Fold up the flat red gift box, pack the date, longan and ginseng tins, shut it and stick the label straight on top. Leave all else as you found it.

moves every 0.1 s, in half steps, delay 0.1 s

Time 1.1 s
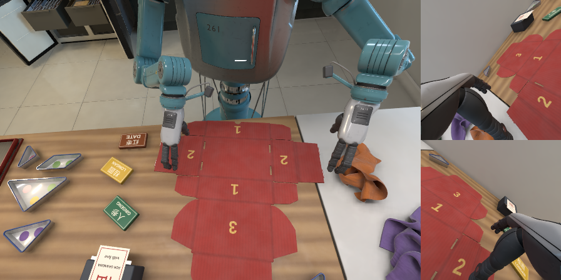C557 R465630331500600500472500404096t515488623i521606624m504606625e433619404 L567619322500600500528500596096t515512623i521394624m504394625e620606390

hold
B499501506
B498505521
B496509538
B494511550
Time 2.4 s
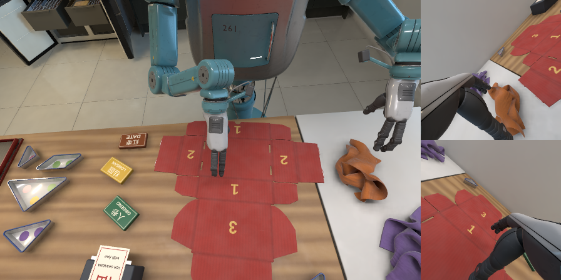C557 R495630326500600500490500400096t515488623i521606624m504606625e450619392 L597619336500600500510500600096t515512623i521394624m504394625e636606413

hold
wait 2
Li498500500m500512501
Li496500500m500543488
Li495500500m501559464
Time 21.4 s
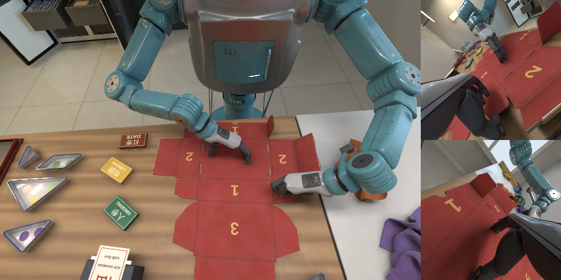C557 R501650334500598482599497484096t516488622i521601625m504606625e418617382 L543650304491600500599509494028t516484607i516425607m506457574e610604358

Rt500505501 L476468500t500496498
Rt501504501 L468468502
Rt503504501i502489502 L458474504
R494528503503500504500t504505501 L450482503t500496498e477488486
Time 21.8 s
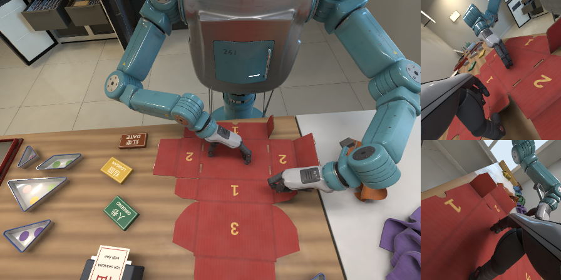C557 R501650335499598482599498483096t516488622i520601626m504606625e418617382 L539642304492600499599508494027t517482606i516425607m506457574e608600356

L442494504t500496499e471492485
L436508506
Rt503505501 L434524504t501499500
Ri503489502 L438536503504500499500t501501501
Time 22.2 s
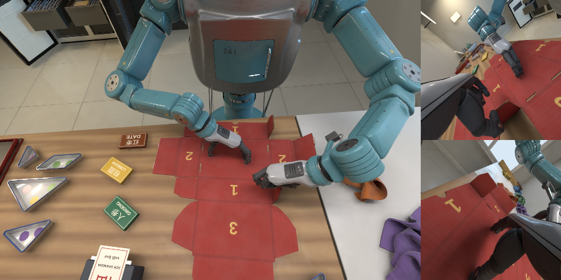C557 R501650335499598482599498483096t516488622i521601625m504606625e418617382 L528638305491600499599509494021t516477604i516425607m506457574e603598354

Rt503505501 L445548502t501505502
L449544501t500506502
Ri502488503 L460540501t500504502
Rt502505501 L471542499t499504501
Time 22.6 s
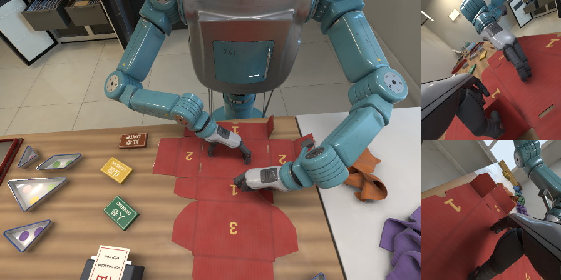C557 R501650335499598482599498483096t517488622i521601625m504606625e418617382 L517646306492600500599508494024t517480606i516425607m506457574e594602352

L484536499t499502501
Ri502489502 L492524499
R494506501 L510492498
R488468500i502490502 L532450496e534472498
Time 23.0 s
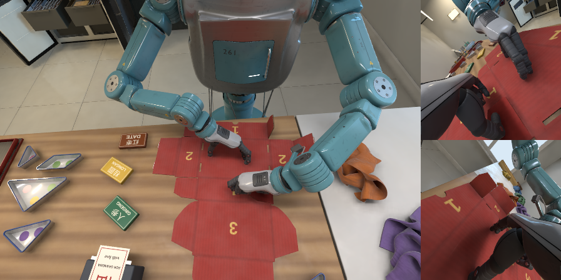C557 R500650335499599483599498483096t518490623i522600626m504606625e418617381 L514651306492600500599508494027t516483607i516425607m506457574e591605352

R469442496501498504500t500503501 L551424501
R447434489500496502500t497498501i499506499 L561422513t501499500
R428446483500496500500t497497500i498513497 L558434530
R421452480500496500500t497496500i498513497 L546444551
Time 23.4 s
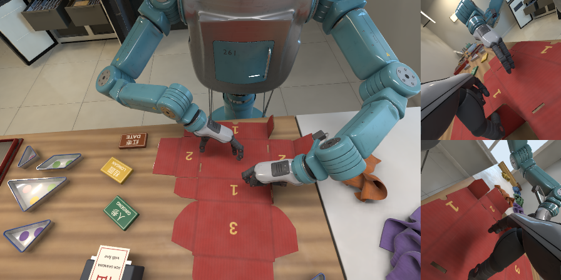C557 R492639333498599483599500485094t517491624i523595627m504606625e414611381 L525637308491600500599509494027t516482607i516425607m506457574e600599353

R419454480 L523458571
R419456480500496500500i500503499 L502476587e551492523
R438468485 L492490570
R472486493t500499500 L494498534
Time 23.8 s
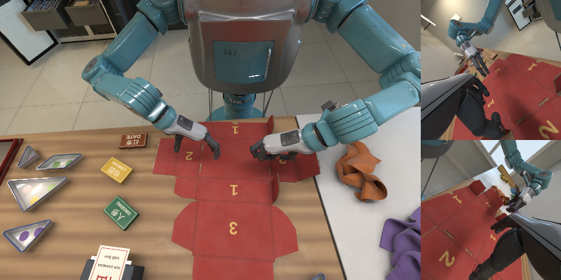C557 R475629329499598483599499487096t515489623i521605625m504606625e405605385 L528629323491600500599509494026t517482607i516425607m506457574e613596358

hold
L500502500
R500502500
hold
hold
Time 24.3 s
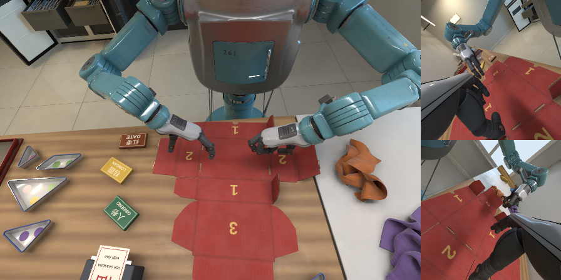C557 R474628329498599483599499487096t515488623i521604625m504606625e404603386 L528629325491600500599509494026t517482607i516425607m506457574e615596358

hold
R500502500
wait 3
Ri499501499m500498500
Ri498501499m500481499
Ri496502499m500455485
Ri495503498m502444462
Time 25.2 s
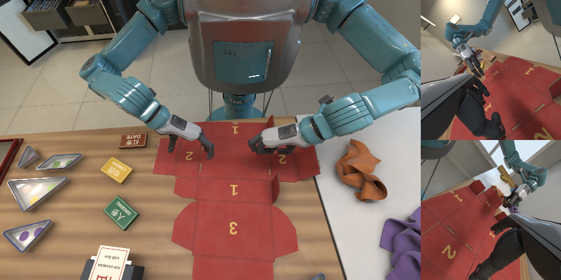C557 R474629329498599483599499487091t515488623i519602625m504586623e404604386 L528629325491600500599509494026t517482607i516425607m506457574e615596358

Rm502457456
Rm502480467
hold
Rm500498493
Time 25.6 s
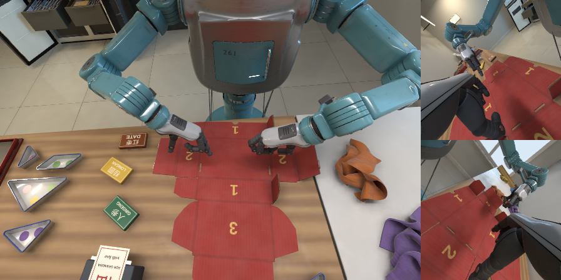C557 R474629329498599483599499487070t515488623i516601625m506544581e404604386 L528629325491600500599509494026t517482607i516425607m506457574e615596358

Rm500500495
Lt500500501i500499503m500500501
Lt501505509i500492512m499499514
Lt501515516i501480517m498485536
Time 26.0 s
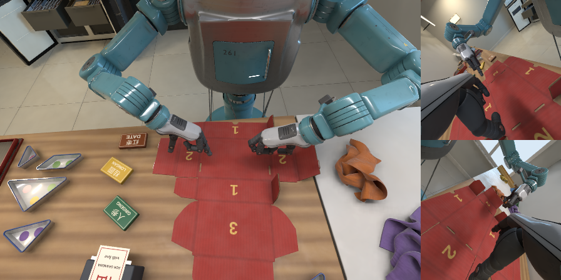C557 R474629329498599483599499487069t515488623i515601625m506544575e404604386 L528629325491600500599509494028t517483609i516422612m506457577e615596358

Lt499525515i503474513m498455547
Lt497525508i505480505m499446536
Lt500517501i504490500m500455516
Lt499507499i502496499m500473502
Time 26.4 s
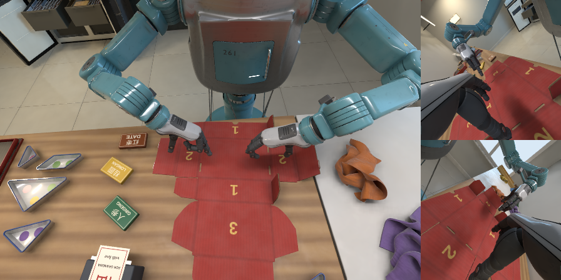C557 R474629329498599483599499487069t515488623i515601625m506544575e404604386 L528629325491600500599509494088t516508624i520397625m504413625e615596358

Lm500487500
Lt499501500
hold
hold
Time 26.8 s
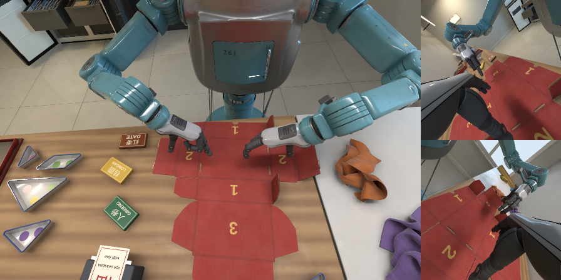C557 R474629329498599483599499487069t515488623i515601625m506544575e404604386 L528629325491600500599509494096t515512623i521394624m504394625e615596358

R492508487504498499500t500504501i500496500
R484514477506498497500t500510501i500491500 L494500503498500500500
R482516471507498495500t500512501i500490500 L463502519487496494500
R483516473507498495500t500512500 L430508539475492488500
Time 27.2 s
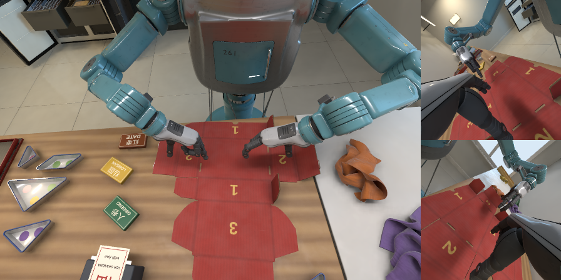C557 R471631325500599486599498488059t515494624i515594627m506544575e405604385 L527629326492600499600508495096t515512623i521394624m504394625e615596358

R481516473508498497500t500511495i500493491 L426528542475490488500
R481516471506498497500t500512488i500489484 L445554532481492493500
R484514470506496497500t500512483i500489483 L471574518489496498500
R485514472508496497500t501509486i501492489 L489580506
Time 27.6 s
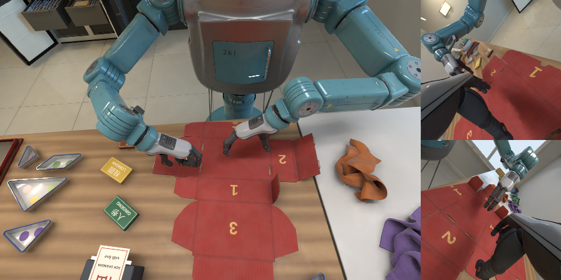C557 R468634320503600491599496490037t515510617i516581615m506544575e407605383 L514637333500599483600500500096t515512623i521394624m504394625e608597355

R483516473508498497500t500504493i500497496 L498568500500500498500
R481516471505498495500t500503497i500498499 L502548500
R483516473505498495500t500503499i500498499m500500499 L502536500500500498500e499508504
R485520474506498497500t500502500i500499500 L500530500500500498500
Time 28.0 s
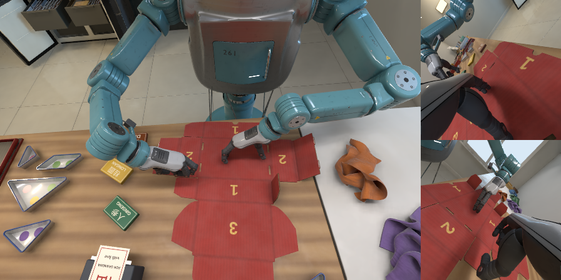C557 R464637314507600496599493492027t516517607i516576608m506544575e411605379 L513650333501598482600499500096t515512623i521394624m504394625e606604357

R488526478506498497500t500501500 L502524500
R489532482
R492534489502500500500m500500501 Li501500500m500498501
R497536494 Lm500497501
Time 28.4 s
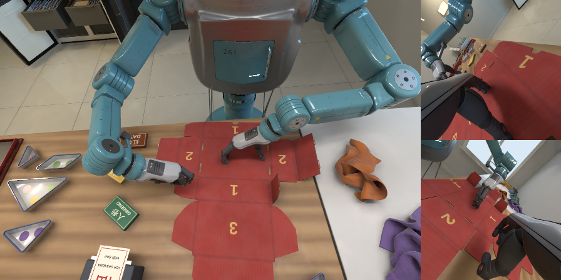C557 R462643310509600500599491493025t516518607i516575608m506544574e416605376 L513650333498598481600502500096t515513623i521394624m504395625e607604357

R499538496
R500534498 Li501501500
R498520498e498502502 Lm500496501
R498508498e496496501 Lt500498500
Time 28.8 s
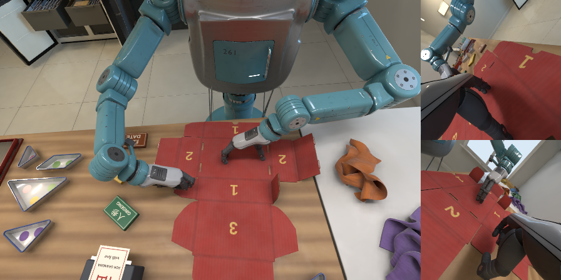C557 R462650310509600500599491493025t516518607i516575608m506544575e417608376 L513650333498598481600502500096t515513623i521394624m504395625e607604357

Lt500498501i500502501m500495501
Li500504501
Lt501498501i500505502
Li500505501m500495501
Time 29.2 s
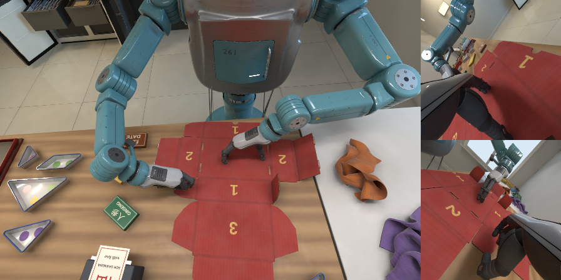C557 R462650310509600500599491493025t516518607i516575608m506544575e417607376 L513650333498598481600502500096t515513623i521395624m504395625e607604357

R499500496 Li500507502m500494501
Lt501498501
Li500506502m500493500
Li499507502
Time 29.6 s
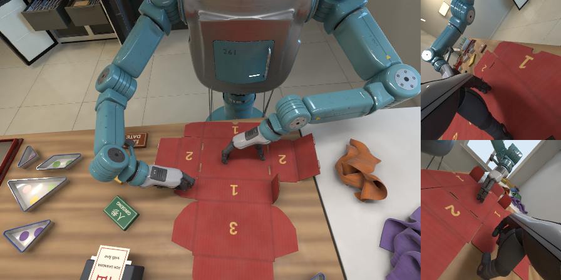C557 R462650310509600500599491493025t516518607i516575608m506544575e417607376 L513650333498598481600502500096t515513623i521397625m504394626e607604358

Li499509502m501495499
Lt501497501m501501500
R502512498 L504524497m500504500
R504532499 L504526497i501509502
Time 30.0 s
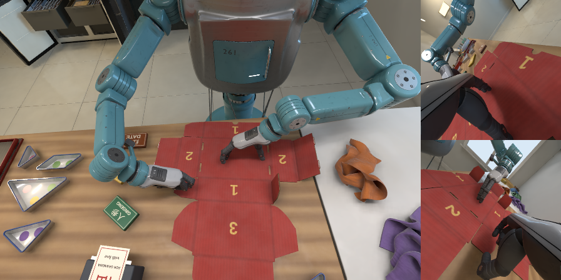C557 R462650310509600500599491493025t516518607i516575608m506544575e417607376 L513650333497598482600502499096t515513623i520398625m505390626e607604357

R508536499 L504528497i501510502
R512522498 Li501511502
R515508495 Lt501496501
R518508497 Lt501495502i501512503m500501500
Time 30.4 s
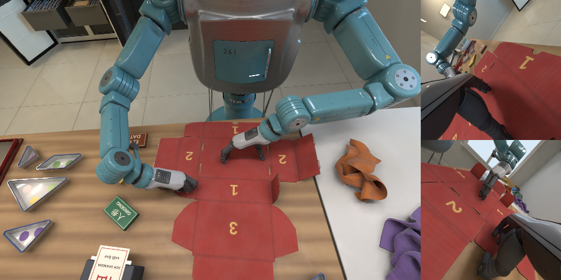C557 R463654310509600500599491493025t516518606i516575608m506544575e419609376 L512650333497598481600503499096t515514622i520399625m504393626e607605358

R516502497 Li501512503
R512492498 Lt502494502
R510484498 Li501510502
R512476498t501503499
